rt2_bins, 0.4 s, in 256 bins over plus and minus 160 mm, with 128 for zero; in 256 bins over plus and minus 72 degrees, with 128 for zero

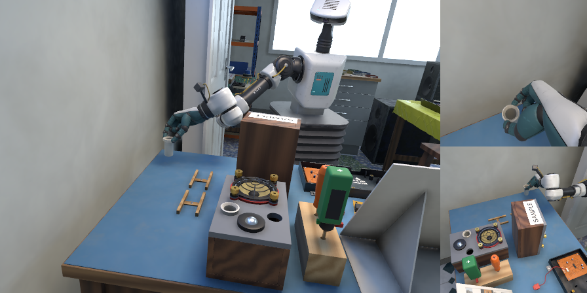R 436 -666 101, 42 -52 -75, -78 -63 0, 20, tips 15 23 124, 15 71 125, 6 45 63, -10 42 56, -22 42 51. Base. Camera 1414 -616 456, -92 12 -36, 10 99 7

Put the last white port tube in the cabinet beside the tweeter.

0 134 127 136 127 128 132 243 128 128 128 128 128 128 128 128 128 128 128 128 128 128 128 128 128 128
